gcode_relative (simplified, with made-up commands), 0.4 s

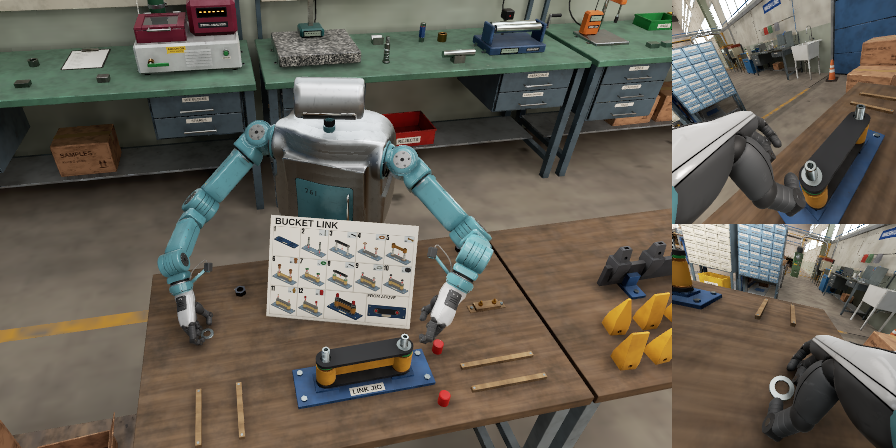R 658 -172 4, -11 45 -89, 97 22 0, 30, tips 16 16 107, 16 78 107, 6 44 74. L 602 404 182, 8 -45 -89, -99 -14 -2, 28, tips 16 -17 107, 16 -77 107, 7 -43 74. Base. Camera 1408 439 1118, -75 -24 -62, -31 95 2

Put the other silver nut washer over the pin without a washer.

T1 G91 G1 X0.1 Y0.0 Z-5.8 A0.0 B0.0 C0.0 S26.5
T1 M100 (thumb) 0.4 4.4 -1.1
T1 M100 (index) 0.0 -3.0 0.1
T2 G91 G1 X0.0 Y0.0 Z0.0 A0.0 B0.0 C0.0 S28.5
